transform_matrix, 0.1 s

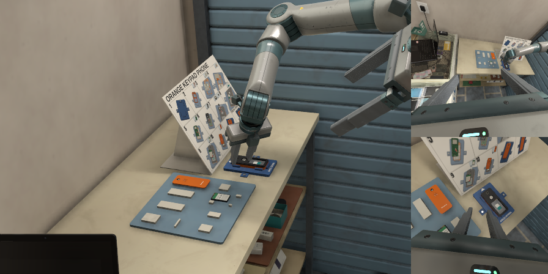R 510 -490 930, 2 -47 -88, -100 -5 0, 43. L 515 110 1360, 38 -64 -66, -61 -71 34, 128. Base. Camera 996 878 1757, -24 -86 -46, -95 30 -8
right matrix: 0.041 -0.999 0.025 0.510 -0.879 -0.048 -0.474 -0.490 0.475 -0.002 -0.880 0.930; gripper: 0.043
left matrix: 0.696 -0.610 0.378 0.515 -0.275 -0.713 -0.645 0.110 0.663 0.345 -0.664 1.360; gripper: 0.128
base: 0.000 0.000 0.000

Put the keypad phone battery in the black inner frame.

right matrix: 0.232 -0.962 0.141 0.532 -0.834 -0.271 -0.481 -0.473 0.501 -0.006 -0.865 0.929
left matrix: 0.695 -0.611 0.379 0.515 -0.275 -0.713 -0.645 0.110 0.664 0.345 -0.664 1.360
